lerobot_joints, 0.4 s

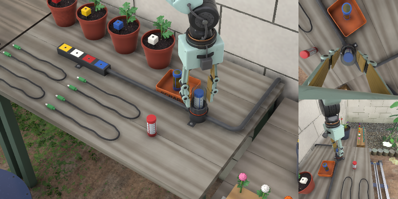R joints -39 54 85 0 41 78, 724 562 97, 0 0 -100, 63 77 0, 65. Torso joints 162. Camera 1289 -447 1254, -43 56 -71, 82 57 -4
{"j1.pos": -39.0, "j2.pos": 53.5, "j3.pos": 85.4, "j4.pos": 0.2, "j5.pos": 41.0, "j6.pos": 78.2, "grip.pos": 37, "t1.pos": 162.4}

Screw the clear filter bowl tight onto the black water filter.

{"j1.pos": -38.9, "j2.pos": 53.5, "j3.pos": 85.3, "j4.pos": 0.3, "j5.pos": 41.1, "j6.pos": 38.6, "grip.pos": 37, "t1.pos": 162.4}
